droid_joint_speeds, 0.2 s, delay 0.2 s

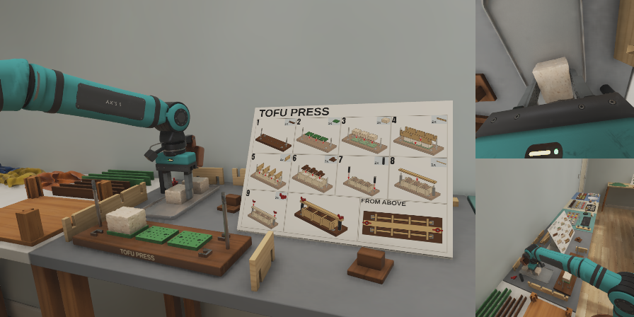R joints 0 11 95 0 73 -15, 762 -3 875, 0 1 -100, -25 97 0, 56. Base. Camera 126 -773 1185, 75 63 -22, 63 -77 -7

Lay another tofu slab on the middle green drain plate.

[0.00, 0.00, 0.00, 0.00, 0.00, 0.00, 0.53, 0.000, 0.000, 0.00]
